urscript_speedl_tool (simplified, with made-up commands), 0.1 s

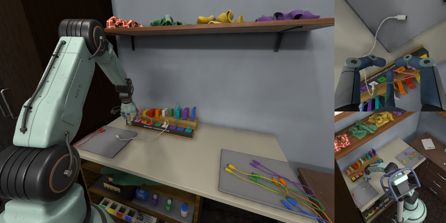R -227 433 848, 1 97 24, -12 -24 96, 23, tips 0 -19 132, 17 10 133, -18 10 133. Base. Camera 551, 0 40 92, 100 0 0

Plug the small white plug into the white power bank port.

speedl(in_tool([0.073, 0.016, 0.008, 0.23, 0.13, -1.36]), a=5)
rq_move(213)
set_thumb([0.000, 0.000, 0.000])
set_index([0.000, 0.000, 0.000])
set_middle([0.000, 0.000, 0.000])
set_base([0.000, 0.000, 0.00])
